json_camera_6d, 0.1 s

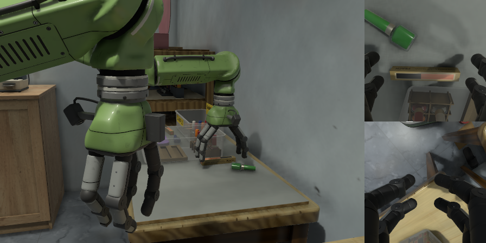R -73 118 374, -2 97 24, 38 -21 90, 24, tips 18 -20 147, 18 20 147, -18 20 146, -18 -20 146. L 117 97 849, -2 97 23, -96 5 -27, 118, tips 19 67 146, 18 -67 146, -18 -67 146, -18 67 147. Base. Camera 337, 1 -97 -23
{"right": {"position": [-0.073, 0.118, 0.374], "rotation": [-0.923, -0.108, 0.369, 0.383, -0.210, 0.899], "gripper": 0.024, "thumb": [0.018, -0.020, 0.147], "index": [0.018, 0.020, 0.147], "middle": [-0.018, 0.020, 0.146], "ring": [-0.018, -0.020, 0.146]}, "left": {"position": [0.117, 0.097, 0.849], "rotation": [0.270, 0.227, -0.936, -0.963, 0.046, -0.267], "gripper": 0.118, "thumb": [0.019, 0.067, 0.146], "index": [0.018, -0.067, 0.146], "middle": [-0.018, -0.067, 0.146], "ring": [-0.018, 0.067, 0.147]}, "base": [0.000, 0.000, 0.000]}

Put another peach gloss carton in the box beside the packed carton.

{"right": {"position": [-0.073, 0.118, 0.375], "rotation": [-0.923, -0.108, 0.368, 0.383, -0.210, 0.899], "gripper": 0.024, "thumb": [0.018, -0.020, 0.147], "index": [0.018, 0.020, 0.147], "middle": [-0.018, 0.020, 0.146], "ring": [-0.018, -0.020, 0.146]}, "left": {"position": [0.117, 0.111, 0.853], "rotation": [0.270, 0.227, -0.936, -0.963, 0.049, -0.266], "gripper": 0.117, "thumb": [0.019, 0.067, 0.146], "index": [0.018, -0.067, 0.146], "middle": [-0.018, -0.067, 0.146], "ring": [-0.018, 0.067, 0.146]}, "base": [0.000, 0.000, 0.000]}
